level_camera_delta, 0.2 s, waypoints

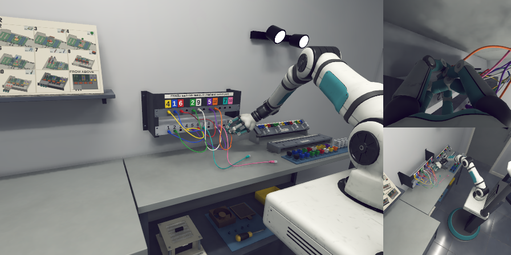R 221 329 1067, -77 62 16, -62 -64 -45, 10, tips 0 1 135, -15 5 114, 8 15 140, -11 18 147, 21 7 89. Base. Camera 1308, 0 27 96, 100 -2 0

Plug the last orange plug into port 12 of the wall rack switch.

R500496500500500500490t500511489i496501493m498486493r504490495l499499504 B500500500
